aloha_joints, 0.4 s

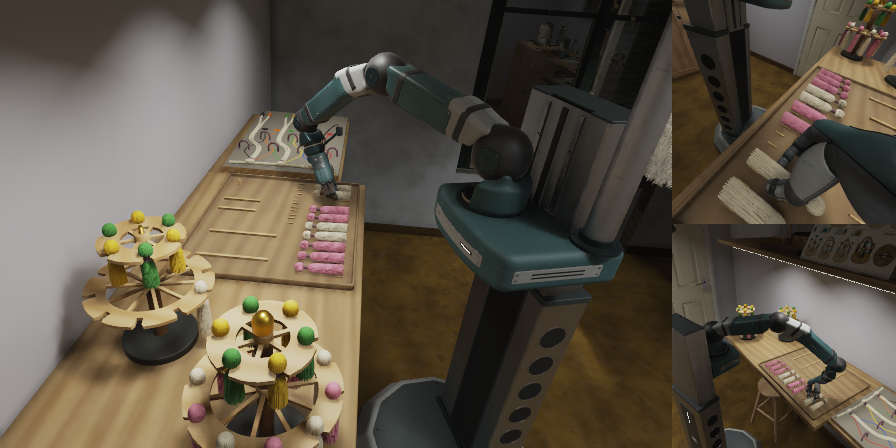R joints 60 69 61 81 -130, 284 -467 25, -43 -16 -89, 16 95 -25, 10, tips 16 28 124, 16 63 125, 7 44 66. Torso joints 708. Base. Camera 568 741 658, -20 -83 -51, -98 20 6
[1.056, 1.202, 1.059, 1.417, -2.275, 0.10, 0.016, 0.028, 0.124, 0.016, 0.063, 0.125, 0.007, 0.044, 0.066, 0.708, 0.000, 0.000, 0.000]

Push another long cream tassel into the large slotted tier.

[1.016, 1.100, 1.164, 1.339, -2.247, 0.00, 0.016, 0.038, 0.121, 0.017, 0.053, 0.122, 0.007, 0.045, 0.063, 0.708, 0.000, 0.000, 0.001]
